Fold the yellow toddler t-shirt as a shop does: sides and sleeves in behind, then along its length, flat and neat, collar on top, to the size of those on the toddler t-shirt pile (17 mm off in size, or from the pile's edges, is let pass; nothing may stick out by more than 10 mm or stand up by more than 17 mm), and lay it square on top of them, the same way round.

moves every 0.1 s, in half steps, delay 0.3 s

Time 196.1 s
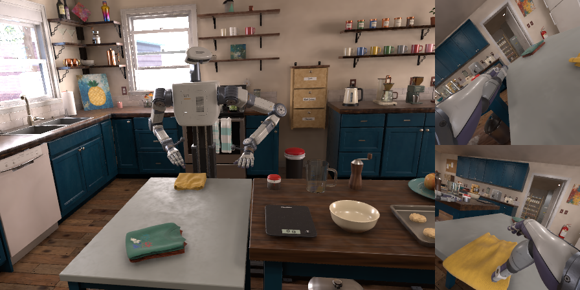C515 R445644673548574454503446416096t515488623i522606624m504606626r488607622l473602603e386601787 L533650644484587452517550585029t556396574i527357597m505346602r482355597l460377585e599579734

R524532514492504499500
R521530510494502499500
R520528504
R519530497
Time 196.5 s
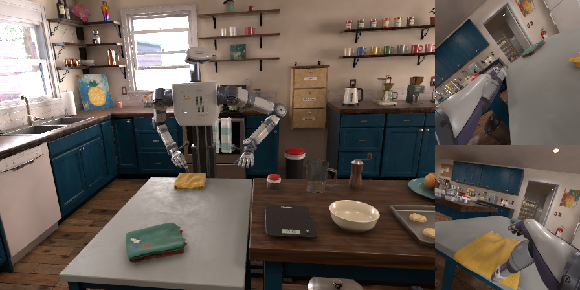C515 R450650678548570447498440420096t515488623i522606624m504606626r488607622l473602603e393600790 L533650644484587452517550585029t556396574i527357597m505346602r482355597l460377585e599579734

R518528491
R518528491
R516524491
R512522490
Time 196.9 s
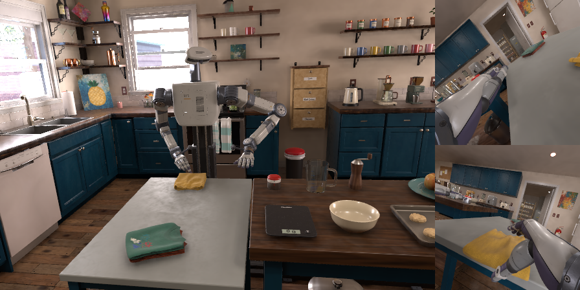C515 R454656679548568444497438421096t515488623i522606624m504606626r488607622l473602603e397603789 L533650644484587452517550585029t556396574i527357597m505346602r482355597l460377585e599579734

R506516487
R505512485
R501508482
R502506480
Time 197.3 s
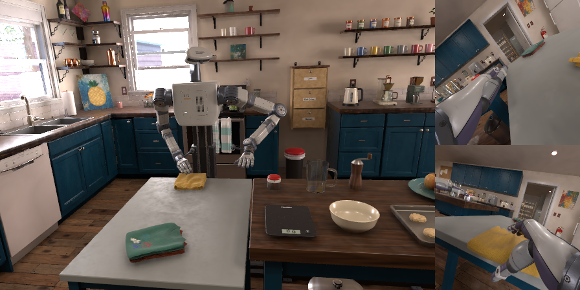C515 R457660677548568444497438421096t515488623i522606624m504606626r488607622l473602603e400606786 L533650644484587452517550585029t556396574i527357597m505346602r482355597l460377585e599579734

R499504482
R500504488r500496500l499500500
R499500494t500508502i499496501m500498500r500494500l499498501
R500494498t500504501m500495499r500496500l499499500
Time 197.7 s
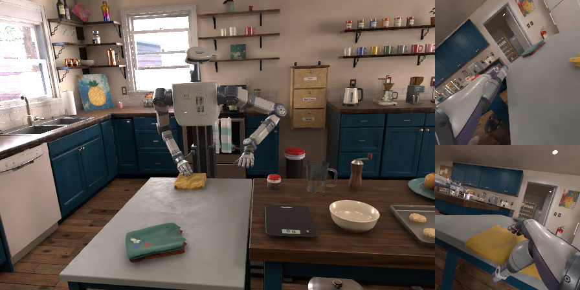C515 R458663673548568445497438421096t515488623i522606624m504606626r488607622l473602603e401609783 L533650644484587452517550585029t556396574i527357597m505346602r482355597l460377585e599579734

R500488500t500510503i500494502m500495500r500495500l500498501
R500486500500502500500t500518503i500490502m500492500r500495500l500499501
R498484502t500503501i500498501m500499501r500495500
R500484502t500505500i500498500m500499500
